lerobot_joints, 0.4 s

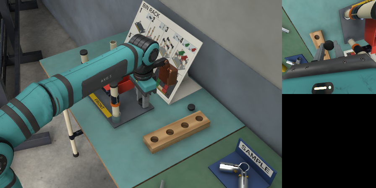R joints 20 -6 105 0 82 20, 558 -178 975, -1 0 -100, 64 77 -1, 30. Camera -215 -468 1798, 68 26 -69, 35 -94 0
{"j1.pos": 19.6, "j2.pos": -6.4, "j3.pos": 104.8, "j4.pos": -0.1, "j5.pos": 82.0, "j6.pos": 20.4, "grip.pos": 27}

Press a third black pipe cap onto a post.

{"j1.pos": 14.6, "j2.pos": 0.9, "j3.pos": 91.4, "j4.pos": 0.1, "j5.pos": 87.9, "j6.pos": 25.4, "grip.pos": 0}
